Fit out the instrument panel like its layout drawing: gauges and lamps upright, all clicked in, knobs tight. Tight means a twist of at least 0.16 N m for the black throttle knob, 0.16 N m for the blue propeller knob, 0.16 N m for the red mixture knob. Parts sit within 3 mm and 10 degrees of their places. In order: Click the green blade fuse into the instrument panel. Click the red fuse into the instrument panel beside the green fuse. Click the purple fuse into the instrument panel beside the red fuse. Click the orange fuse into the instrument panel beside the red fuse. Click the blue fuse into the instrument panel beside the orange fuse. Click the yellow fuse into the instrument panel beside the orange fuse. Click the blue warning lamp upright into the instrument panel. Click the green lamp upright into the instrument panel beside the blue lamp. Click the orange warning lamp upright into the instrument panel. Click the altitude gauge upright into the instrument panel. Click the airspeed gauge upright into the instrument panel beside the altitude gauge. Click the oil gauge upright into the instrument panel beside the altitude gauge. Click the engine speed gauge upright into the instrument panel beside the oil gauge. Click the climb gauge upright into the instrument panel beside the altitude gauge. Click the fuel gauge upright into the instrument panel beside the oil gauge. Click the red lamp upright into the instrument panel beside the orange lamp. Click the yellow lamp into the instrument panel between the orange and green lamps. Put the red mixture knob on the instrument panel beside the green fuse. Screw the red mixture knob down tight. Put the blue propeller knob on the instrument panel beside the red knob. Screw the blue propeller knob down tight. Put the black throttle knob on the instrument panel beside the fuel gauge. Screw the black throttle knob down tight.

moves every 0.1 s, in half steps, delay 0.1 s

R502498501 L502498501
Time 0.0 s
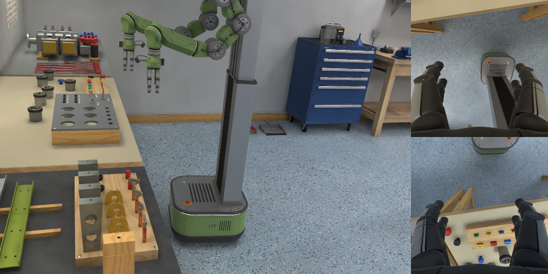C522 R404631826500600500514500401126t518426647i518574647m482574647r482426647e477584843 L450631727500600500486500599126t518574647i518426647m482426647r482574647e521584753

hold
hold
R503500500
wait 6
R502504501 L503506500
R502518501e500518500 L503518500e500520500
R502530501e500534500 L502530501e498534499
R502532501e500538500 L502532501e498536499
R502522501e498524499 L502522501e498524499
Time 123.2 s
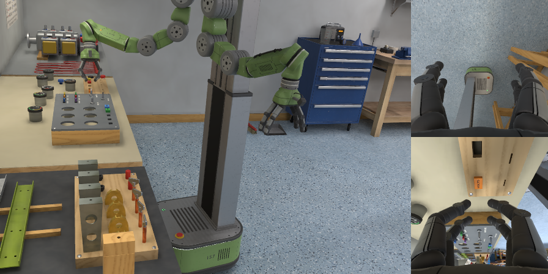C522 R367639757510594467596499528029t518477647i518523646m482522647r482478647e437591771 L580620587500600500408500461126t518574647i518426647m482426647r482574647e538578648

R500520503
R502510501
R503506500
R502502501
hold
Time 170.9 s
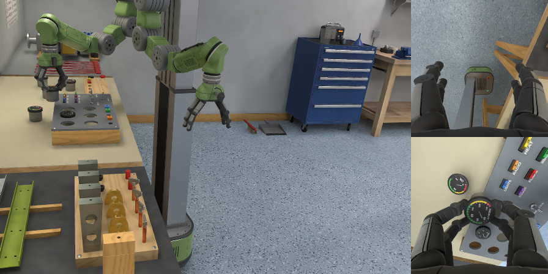C522 R355625659500600501580499560039t520474645i518529646m482527646r482474646e389585726 L513621582500600500408500461126t518574647i518426647m482426647r482574647e471578643

R562498411497516500500i501446467m501448468r501551468
R562496411497514500500i501446467m501448468r501551468
R559496412497514500500i501446467m501448468r501551468
R559498412498516499500i501446467m501448468r501551468
R561500413498514499500i501446467m501448468r501551468e517462433
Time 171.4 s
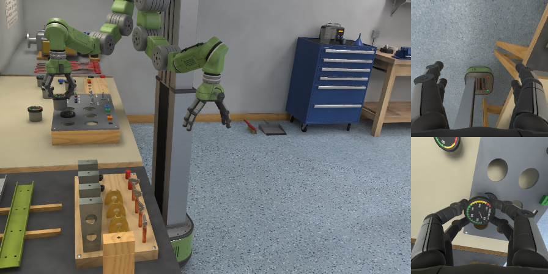C522 R372625634500600502588499548039t520474645i518529646m482527646r482474646e393581708 L513621582500600500408500461126t518574647i518426647m482426647r482574647e471578643

R554500423497512500500i502446467m502448468r502551468e517462443
R543502437496512499500i502446467m502448468r502551468e516466455
R528508461496508499500i502446467m502448468r502551468
R513512482i502446467m502448468r502551468
R502510497i502446467m502448468r502551468
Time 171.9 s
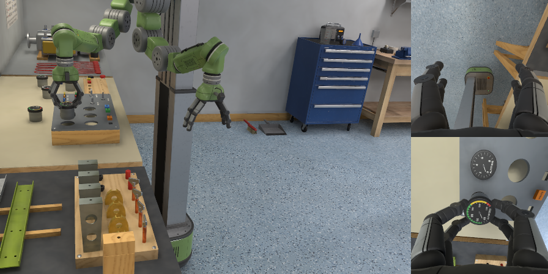C522 R380627622500600501591500542039t520474645i518529646m482527646r482474646e396573697 L513621582500600500408500461126t518574647i518426647m482426647r482574647e471579643

Ri502446467m502448468r502551468
Ri502446467m502448468r502551468
R500498503i502446467m502448468r502551468
Ri502446467m502448468r502551468
Ri502446467m502448468r502551468
R500500503i502446467m502448468r502551468
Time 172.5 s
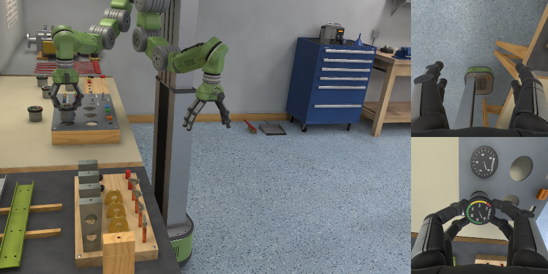C522 R380628622500600500591500542039t520474645i518529646m482527646r482474646e396574697 L513621582500600500408500461126t518574647i518426647m482426647r482574647e471579643

R500508503500498500500i502446467m502448468r502551468
R502516501i502446467m502448468r502551468
R503518502499498502500i502446467m502448468r502551468
R502516504i502446467m502448468r502551468
R500516503i502446467m502448468r502551468
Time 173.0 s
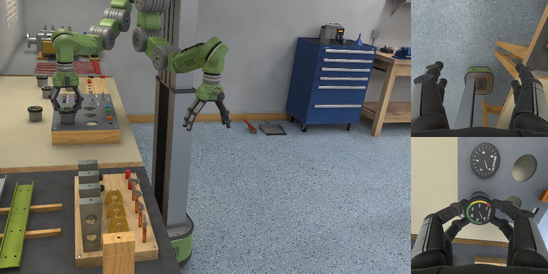C522 R380632621500600500590500543039t520474645i518529646m482527646r482474646e396575697 L513621582500600500408500461126t518574647i518426647m482426647r482574647e471579643

R500516503i502446467m502448468r502551468
R502508504i502446467m502448468r502551468
Ri502446467m502448468r502551468
Ri502446467m502448468r502551468
Ri503446467m503448468r503551468
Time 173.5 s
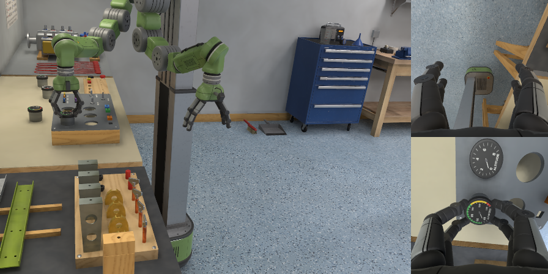C522 R380635621500600500590500543039t520474645i518529646m482527646r482474646e396575697 L513621582500600500408500461126t518574647i518426647m482426647r482574647e471579643

R500500503i503446467m503448468r503551468
R500514503i503446467m503448468r503551468
R500528503i503446467m503448468r503551468
R500530503i503446467m503448468r503551468
R500526503t499529488i502456479m502458479r502542479
R502516504t499511497i501483496m501484496r501516496
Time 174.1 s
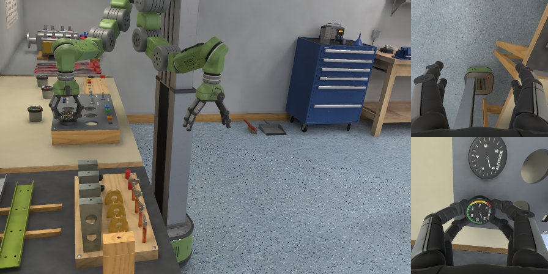C522 R380641621500600500590500543039t520474645i518529646m482527646r482474646e396576697 L513621582500600500408500461126t518574647i518426647m482426647r482574647e471579643

R502506504t500499500i500500501m500500501r500500501
Rt500499500i500501500m500501500r500499500
Rt500499500i500501500m500501500r500499500
Rt500499499i500502499m500502499r500499499
R500498503t499496500i500504500m500505500r500495500
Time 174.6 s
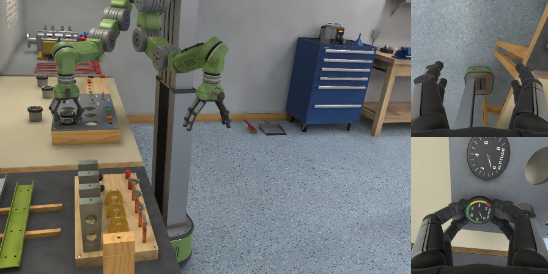C522 R380642621500600500590500543045t520470646i518531646m482530646r482470646e396576697 L513621582500600500408500461126t518574647i518426647m482426647r482574647e471579643

R501488506t499495500i500505500m500506500r500494500
R501478506t499495501
R501478506t499498501i500501500m500502500r500498500
R502484504t499502500i500497500m500497500r500503500
R500494503t500509500i500491500m500491500r500509500
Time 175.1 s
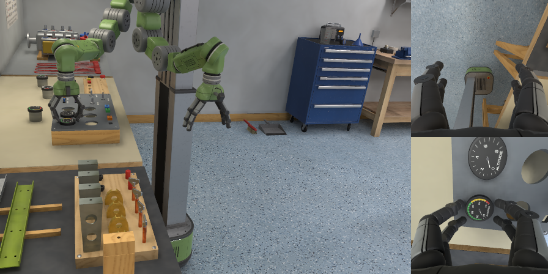C522 R380639622500600500590500543053t519465646i518535646m482535646r482466646e396576698 L513621582500600500408500461126t518574647i518426647m482426647r482574647e471579643

R500500503t500504500i500495500m500495500r500505500
R500502503t500517496i500476494m500476494r500524493
Rt500503500i500497500m500497500r500503500
Rt500500501i500501501m500500501r500500501
Rt500511497i500485495m500485495r500515495
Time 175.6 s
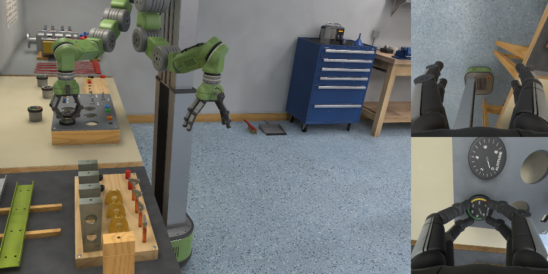C522 R380639621500600500590500543028t519477645i518521645m482521645r482480645e396576698 L513621582500600500408500461126t518574647i518426647m482426647r482574647e471579643

R502500504t500500501i500501501m500501501r500498501
R500504503m500505502
R500512503
R500520503
R502534504i500504501m500504501
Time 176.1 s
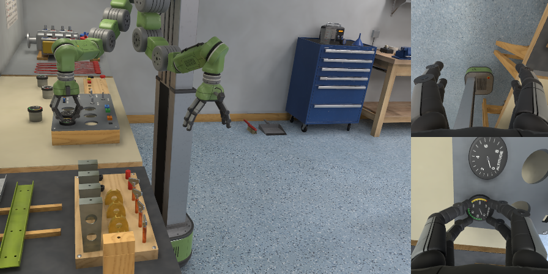C522 R380640621499600499590501543026t519479646i518521645m482521646r482479646e396576697 L513621582500600500408500461126t518574647i518426647m482426647r482574647e471579643

R503546507t500496501i500505502m500505502r500496501
R502548504m500505502
R502544504t500495502i500505503m500506503r500495502
R501528506t500494502i500506504
R501512506t499491502i500510504m500511503r500491502
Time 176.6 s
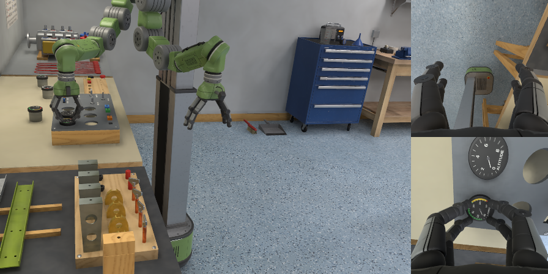C522 R380640621499600498590502543027t519478646i518521645m482521645r482478646e396575697 L514620583500600499408499461126t518574647i518426647m482426647r482574647e471579643

R502504504t499485501i500517503m500518502r500486501
R504498505t500492500i500519502m500519502r500484501
R504498508t500499500i500518502m500517502r500495500
Ri500514501m500502500r500501500
Ri500498499m500494499r500504499
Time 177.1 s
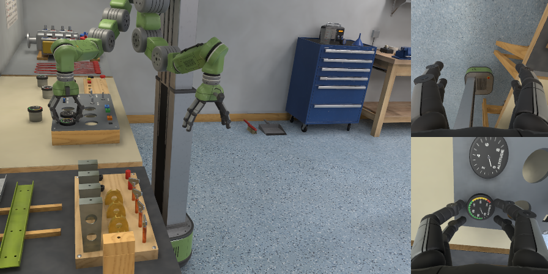C522 R380640621500600500590500543056t518467647i518539648m482539648r482465647e396576697 L513621581500600500408500461126t518574647i518426647m482426647r482574647e471579643

Ri500492499r500503500
R500508503m500495499
R500516503t500504499i500498499r500502500
R502514501t500506500i500495500m500495500r500505500
R500508503t500506500i500495500m500495500r500505500
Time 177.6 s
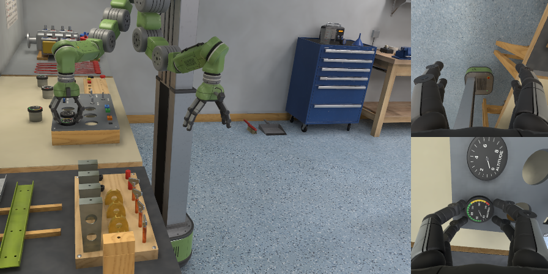C522 R380642622500600500590500543047t518470647i518533647m482532646r482469647e396576698 L513621582500600500408500461126t518574647i518426647m482426647r482574647e471579643

Rt500499500i500495500m500499500r500505500
Rt500508498i500489498m500489498r500510498
Rt500525491i500467488m500467488r500532487
Rt500539481i500451473m500450473r500550471
Rt500542478i500447468m500447467r500553466
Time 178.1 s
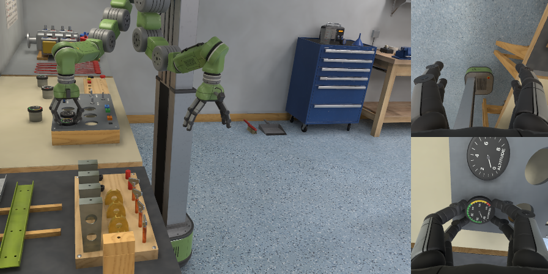C522 R380642621500600500590501543040t519472646i518529646m482528646r482473646e396577698 L513621582500600500408500461126t518574647i518426647m482426647r482574647e471579643

R502500504
R502496504t499539479
R502490504
R502490504500500500500
hold
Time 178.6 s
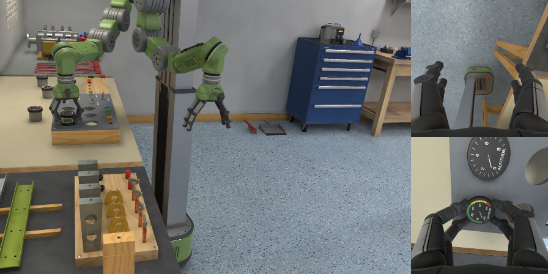C522 R380642621500600500590500544038t520474645i518528646m482528646r482474646e396577698 L513621581500600500408500461126t518574647i518426647m482426647r482574647e471579643

hold
R502494504t499530486i500457479m500457478r500542478
R502498504t499511497i500484496m500484496r500516496
Rt500499500i500500501m500500501r500500501
Rt500499500i500501500m500501500r500499500
Rt500499500i500501500m500501500r500499500
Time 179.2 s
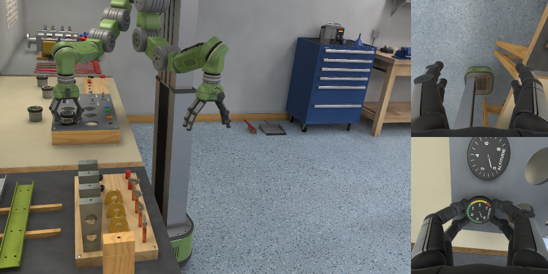C522 R380642621500600500590500544042t520472646i518530647m482529647r482471647e396576698 L513621582500600500408500461126t518574647i518426647m482426647r482574647e471579643

Rt500499499i500502499m500502499r500499499
Rt499496500i500505500m500505500r500495500
R500496503t499494501i500505500m500506500r500494500
R500492503t499495501i500503500m500504500
R500484503t499498500m500501500
R502476504r500499500
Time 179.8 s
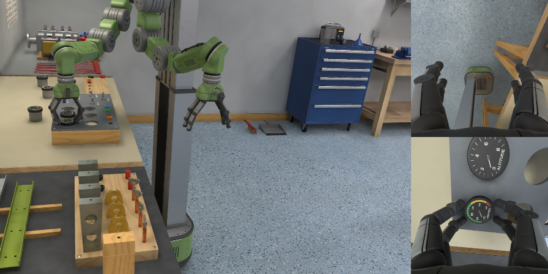C522 R380641621500600500590500543054t519465647i518535646m482535646r482465647e396576698 L513621582500600500408500461126t518574647i518426647m482426647r482574647e471579643

R491474513t499496500i500504500m500504500r500496500
R469476532
R449480550
R435488562
R424494571
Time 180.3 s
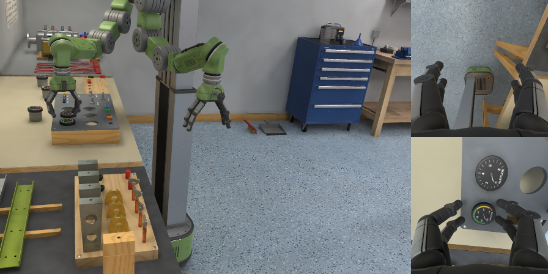C522 R370636631500600499590500543062t518461646i518539646m482539646r482461647e392581705 L513621582500600500408500461126t518574647i518426647m482426647r482574647e471579643

R419496574
R418496576
R419498577
R419502577
R418504576
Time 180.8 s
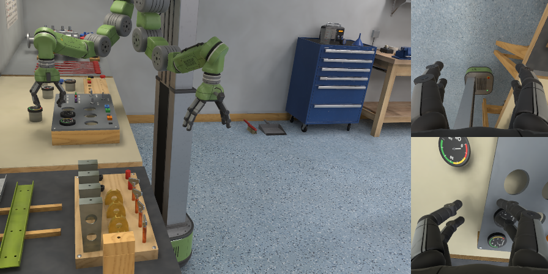C522 R350635649500600499590500543062t518461646i518539646m482539646r482461647e385586718 L513621582500600500408500461126t518574647i518426647m482426647r482574647e471579643

R424508571
R435512562
R453516545
R475520524
R493518510
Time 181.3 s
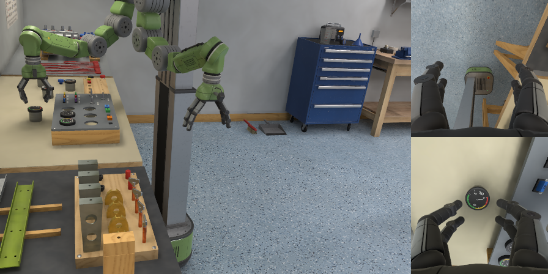C522 R333638664500600499590500544062t518461646i518539646m482539646r482461647e379588724 L513621582500600500408500461126t518574647i518426647m482426647r482574647e471579643

R499510504
hold
hold
hold
R499514504
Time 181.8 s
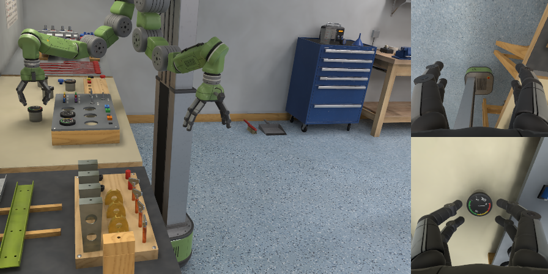C522 R332641664500600500590500543062t518461646i518539646m482539646r482461647e380589725 L513621582500600500408500461126t518574647i518426647m482426647r482574647e471579643

R499528504
R500528503
R500522503
R500516503
R500510503
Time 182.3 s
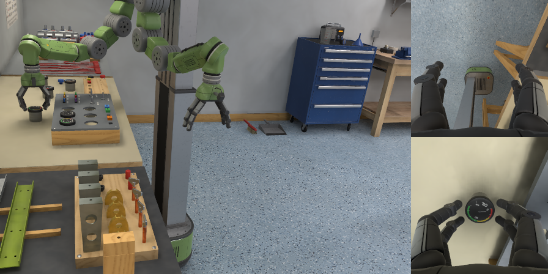C522 R332647665500600500590500543062t518461646i518539646m482539646r482461647e380591725 L513621582500600500408500461126t518574647i518426647m482426647r482574647e471579643

hold
hold
Rt500503500i500497500m500497500r500503500
R502500504t500505500i500495500m500495500r500505500
Rt500505500r500505500
Rt500505500i500495500m500495500r500505500
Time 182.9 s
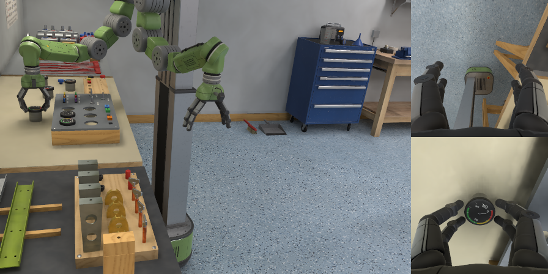C522 R332648665500600500590500543054t518465646i518535646m482535646r482465647e380591725 L513621582500600500408500461126t518574647i518426647m482426647r482574647e471579643

Rt500505500i500495500m500495500r500505500
Rt500505500i500495500m500495500r500505500
Rt500505500i500495500m500495500r500505500
Rt501500500i500495500m500501500r500501500
Rt500507498i500490498m500490498r500510498
Rt500523492i500469488m500467488r500533488
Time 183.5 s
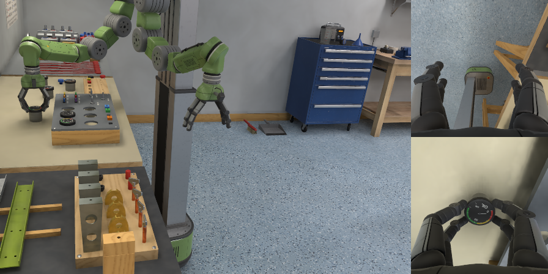C522 R332648665500600500590500543043t519470647i518530647m482532647r482469647e380591725 L513621582500600500408500461126t518574647i518426647m482426647r482574647e471579643

Rt500536483i500452473m500450473r500550472
Rt500539479i500448467m500446467r500554466
Rt499538480i500448468m500447468r500553467
Rt498537481
Rt498536482r500552468
